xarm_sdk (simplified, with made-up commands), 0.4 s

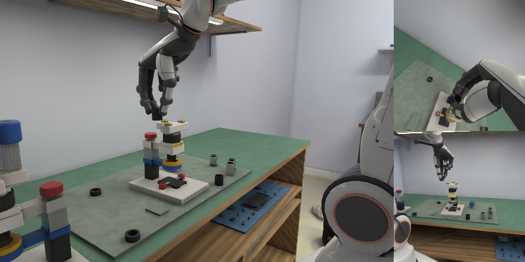R 533 132 268, 3 1 -100, 97 23 3, 19, tips 21 47 176, 33 88 178, 9 88 177, -14 60 79, -31 59 72. Base. Camera -117 462 359, 80 -56 -21, -57 -82 1
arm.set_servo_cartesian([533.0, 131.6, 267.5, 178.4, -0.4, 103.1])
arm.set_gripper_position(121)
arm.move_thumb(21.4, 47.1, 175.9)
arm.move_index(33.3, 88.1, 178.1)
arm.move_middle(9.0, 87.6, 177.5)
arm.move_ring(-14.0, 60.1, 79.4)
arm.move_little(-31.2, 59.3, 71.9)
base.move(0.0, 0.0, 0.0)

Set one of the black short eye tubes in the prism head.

arm.set_servo_cartesian([543.4, 92.9, 263.7, 177.8, 0.2, 110.7])
arm.set_gripper_position(28)
arm.move_thumb(22.3, 55.6, 173.5)
arm.move_index(32.4, 82.7, 176.7)
arm.move_middle(8.9, 83.2, 176.3)
arm.move_ring(-14.2, 60.4, 79.2)
arm.move_little(-30.7, 59.2, 71.7)
base.move(-0.1, 0.0, 0.0)
